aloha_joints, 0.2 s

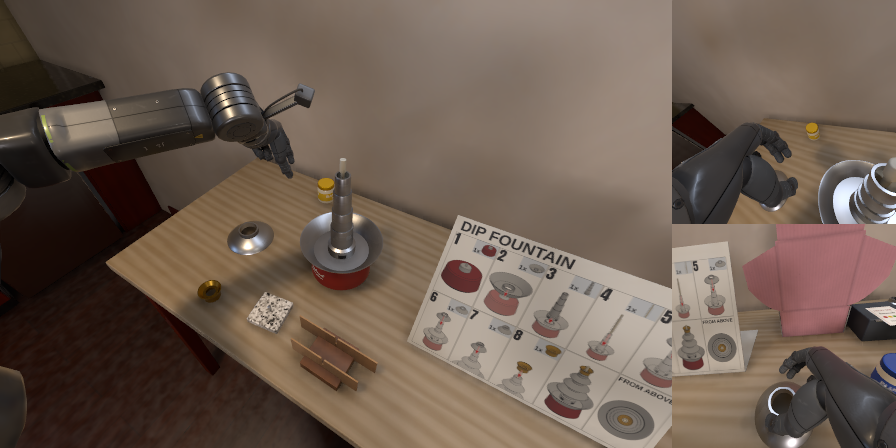R joints -21 10 81 98 75 -89 -17, 137 -541 63, 40 52 -75, 80 -61 0, 60, tips 15 9 125, 24 85 125, 6 85 126, -10 40 66, -21 39 59. L joints 99 49 -97 99 -121 66 -95, 580 223 297, 15 -23 -96, -92 -39 -5, 28, tips 15 -25 124, 24 -68 125, 7 -69 125, -10 -40 66, -22 -39 59. Torso joints 386. Base. Head 11 45. Camera 70 16 661, 70 14 -70, 20 -98 0
[1.724, 0.855, -1.690, 1.721, -2.111, 1.143, -1.650, 0.30, 0.015, -0.025, 0.124, 0.024, -0.068, 0.125, 0.007, -0.069, 0.125, -0.010, -0.040, 0.066, -0.022, -0.039, 0.059, -0.372, 0.172, 1.408, 1.716, 1.308, -1.551, -0.295, 0.63, 0.015, 0.009, 0.125, 0.024, 0.085, 0.125, 0.006, 0.085, 0.126, -0.010, 0.040, 0.066, -0.021, 0.039, 0.059, 0.386, 0.000, 0.000, 0.000, 0.200, 0.780]

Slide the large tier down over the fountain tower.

[1.610, 0.951, -1.684, 1.706, -2.202, 0.987, -1.598, 0.29, 0.015, -0.026, 0.124, 0.024, -0.068, 0.126, 0.007, -0.068, 0.125, -0.010, -0.040, 0.066, -0.021, -0.039, 0.059, -0.372, 0.172, 1.408, 1.716, 1.307, -1.550, -0.296, 0.63, 0.015, 0.009, 0.124, 0.024, 0.085, 0.125, 0.006, 0.085, 0.125, -0.010, 0.040, 0.066, -0.021, 0.039, 0.059, 0.386, 0.000, 0.000, 0.000, 0.200, 0.780]
